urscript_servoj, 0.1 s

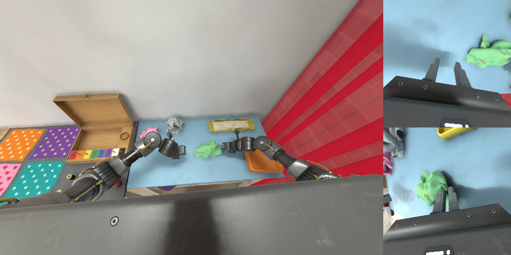R joints 13 37 -38 83 -40 -16 75, 465 -229 43, 35 52 -78, 21 -85 -47, 8. L joints 27 14 -55 92 -65 -62 120, 424 39 84, 23 -20 -95, -6 -98 20, 36. Torso joints 916. Base. Head -5 57. Camera 120 -6 838, 54 -5 -84, -9 -100 0
servoj([0.2191, 0.6398, -0.6598, 1.4542, -0.7006, -0.2806, 1.3164]) # right
rq_move(236) # right
servoj([0.4692, 0.2443, -0.9660, 1.6017, -1.1372, -1.0796, 2.0952]) # left
rq_move(171) # left
set_torso([0.916])
set_base([0.000, 0.000, 0.0000])
set_head([-0.0855, 0.9953])

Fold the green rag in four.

servoj([0.2183, 0.6410, -0.6569, 1.4516, -0.7021, -0.2691, 1.3167]) # right
rq_move(177) # right
set_base([0.000, 0.000, -0.0002])
set_head([-0.0830, 0.9956])
